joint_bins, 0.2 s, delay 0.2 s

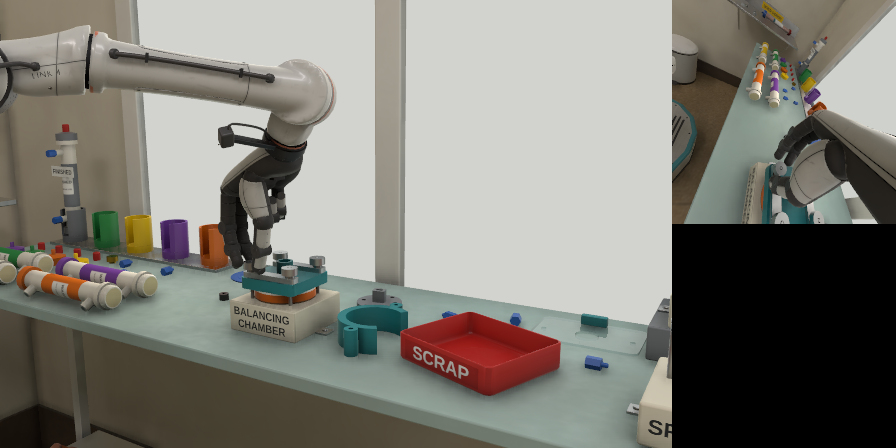R joints 48 24 75 -2 114 -147, 508 -314 118, 1 0 -100, 50 86 0, 29, tips 23 41 177, 34 91 178, 8 91 178, -14 59 81, -31 58 74. Torso joints 267. Camera -392 -882 375, 89 41 -19, 42 -91 -1

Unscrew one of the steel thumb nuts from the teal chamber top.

128 123 136 137 114 145 68 128 128 128 128 128 128 128 128 128 128 128 130 129 125 131 128
